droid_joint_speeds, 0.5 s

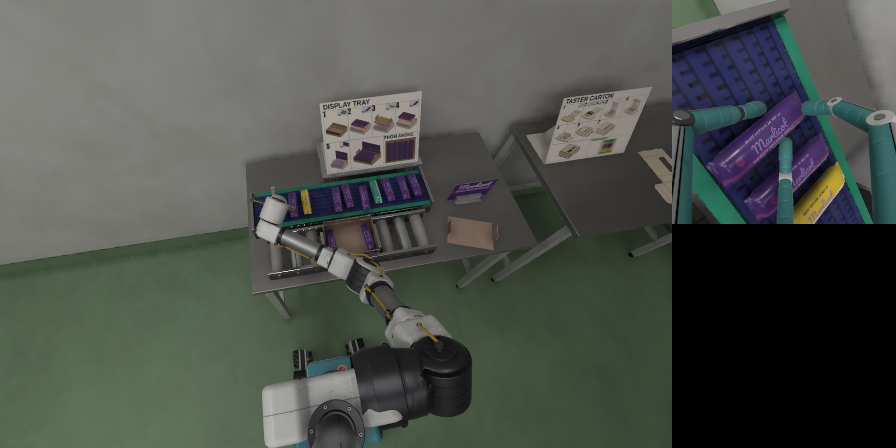R joints 45 -4 -61 64 7 -69 115, 747 113 24, 60 5 -80, 47 -83 31, 42, tips 0 -28 199, 24 14 199, -22 15 199. Torso joints 480. Base. Head -10 62. Camera 41 -13 1111, 46 -8 -88, -17 -99 0

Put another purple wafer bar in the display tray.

[0.00, 0.00, 0.00, 0.01, 0.00, 0.00, 0.00, 0.78, 0.000, 0.008, 0.000, -0.007, -0.005, 0.000, 0.007, -0.004, 0.001, 0.000, 0.000, 0.000, 0.000, 0.00, 0.00]
